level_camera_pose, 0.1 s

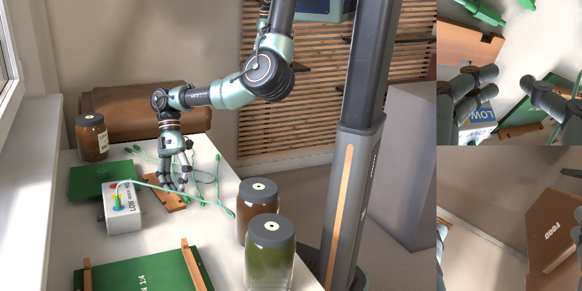R 209 350 1748, 0 100 0, -55 0 -84, 126, tips 0 -75 146, 12 74 147, -12 74 147. L -109 534 888, 12 83 -54, 75 -43 -50, 21, tips 0 20 146, 12 -19 146, -12 -18 146. Base. Camera 604, 0 42 91, 100 -1 0
R552587687500600500445500416126t500500500i500500500m500500500 L473634472512583446575457450021t500500500i500500500m500500500 B500500500

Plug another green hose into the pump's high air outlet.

L474635474512589457588471464021
